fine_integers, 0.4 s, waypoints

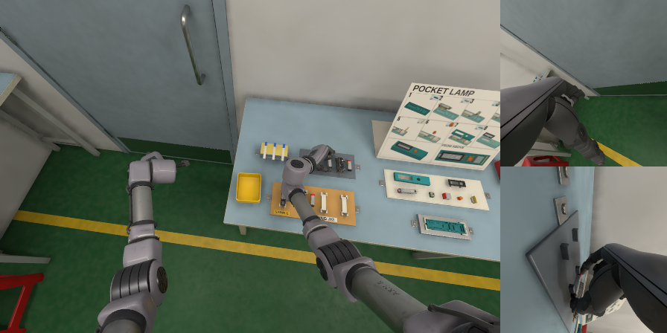R 499 -436 841, -30 -77 -56, 90 -43 10, 30, tips 15 15 124, 23 75 125, 5 44 70, -11 40 62, -27 37 56. L 663 219 833, 3 20 -98, -93 -34 -10, 96, tips 15 12 123, 26 -105 124, 5 -106 125, -16 -106 122, -40 -102 103. Base. Camera 218 -18 1644, 40 -12 -91, -29 -96 0
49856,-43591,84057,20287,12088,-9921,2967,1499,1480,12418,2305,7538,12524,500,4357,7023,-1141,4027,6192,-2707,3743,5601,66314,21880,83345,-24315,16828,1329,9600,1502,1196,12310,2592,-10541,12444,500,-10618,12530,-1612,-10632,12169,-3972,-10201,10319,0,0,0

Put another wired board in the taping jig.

49862,-43709,84894,20596,11703,-10064,1489,1589,2013,12358,2305,6991,12436,500,4357,6723,-1141,4127,5992,-2707,3843,5401,66313,21878,83345,-24315,16828,1330,9600,1500,1194,12310,2592,-10540,12445,500,-10616,12531,-1612,-10632,12169,-3972,-10201,10319,12,10,1
